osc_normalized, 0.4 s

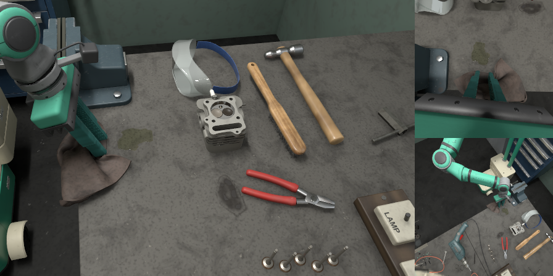R 178 595 18, 4 31 -95, 99 -11 0, 26. Camera 619 657 588, -58 21 -79, 24 97 9

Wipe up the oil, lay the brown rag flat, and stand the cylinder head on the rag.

[0.224, -0.039, -0.001, -0.003, -0.009, 0.059, 0.59]
